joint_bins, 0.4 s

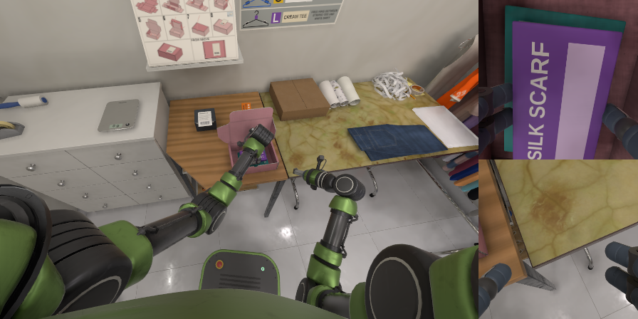R joints 19 -10 124 48 -87 70, 515 -260 850, 64 -5 -77, -8 -100 0, 80, tips 0 -49 145, 12 47 147, -12 48 147. L joints -28 27 75 -27 -74 -135, 628 -20 786, -1 0 -100, 96 27 -1, 69, tips 0 44 145, 12 -43 147, -12 -43 147. Torso joints 550. Base. Camera 103 5 1542, 54 5 -84, 9 -100 0

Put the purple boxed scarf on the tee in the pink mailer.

128 128 128 128 128 128 163 128 128 128 128 128 128 128 128 128 128 127 123 127 133 130 147 128 144 130 128 114 129 128 114 129 128 128 128 128
